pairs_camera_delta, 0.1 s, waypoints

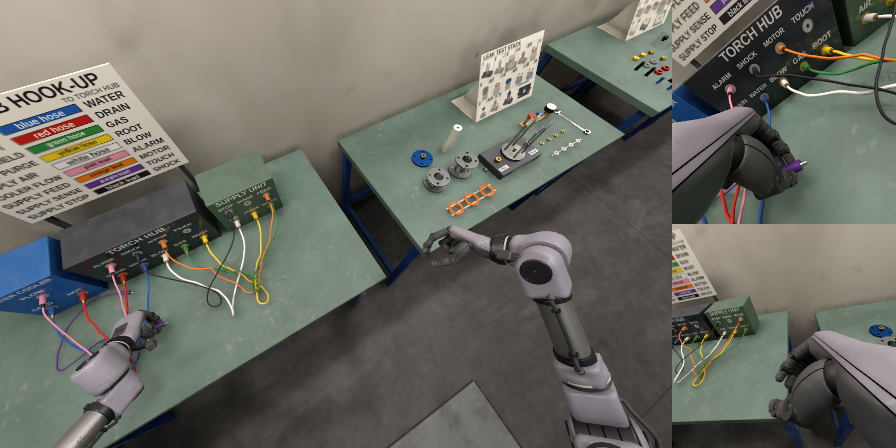R 242 82 622, -63 58 52, -27 -79 55, 23, tips 15 28 125, 22 66 125, 5 66 125, -11 40 66, -27 38 59. L -552 312 753, 1 42 91, 50 79 -37, 8, tips 15 -33 125, 21 -56 126, 5 -57 125, -12 -43 56, -28 -40 51. Base. Head 0 64. Camera 874, 0 -44 -90

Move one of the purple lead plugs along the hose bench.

R: position x=+0 y=+0 z=+0 rotation rx=-0.1 ry=+0.4 rz=+0.1 grip=+1 thumb thumb_x=+0 thumb_y=+0 thumb_z=+0 index index_x=+0 index_y=+0 index_z=+0 middle middle_x=+0 middle_y=+1 middle_z=+0 ring ring_x=+0 ring_y=+0 ring_z=+0 little little_x=+0 little_y=+0 little_z=+0 | L: position x=+31 y=+32 z=+25 rotation rx=+0.9 ry=+2.6 rz=+1.8 grip=-8 thumb thumb_x=+2 thumb_y=-12 thumb_z=-4 index index_x=-1 index_y=+8 index_z=-3 middle middle_x=+0 middle_y=+5 middle_z=-2 ring ring_x=+0 ring_y=+1 ring_z=+1 little little_x=+0 little_y=+1 little_z=+0 | base forward=+0 left=-1 turn_left=+0.0 | head pan=+0.8 tilt=+0.0
